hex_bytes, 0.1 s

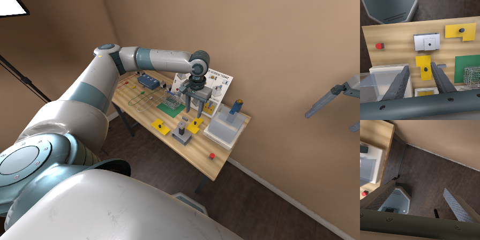R 575 360 286, 0 100 0, 88 0 -47, 128. L 69 466 425, 1 100 0, -81 0 58, 56. Base. Head 28 51. Camera 676, 0 78 63, 100 0 0

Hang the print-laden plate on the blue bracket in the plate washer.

7FC7FB7FC8008008000008A58738557FD8068248FC800800800800800
